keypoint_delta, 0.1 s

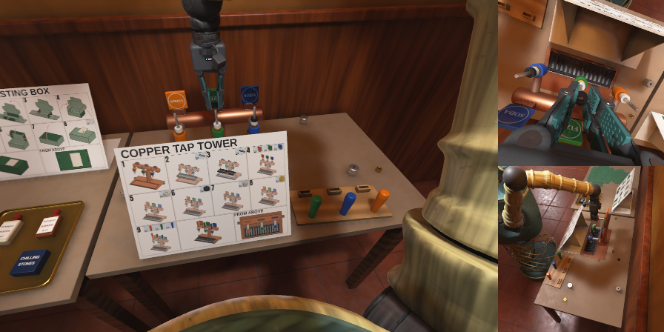R -97 303 581, 0 100 0, -99 0 -17, 18. Base. Camera 1321, 0 69 72, 100 0 0

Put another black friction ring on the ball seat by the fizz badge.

R499503499483500497518501504 B500500500
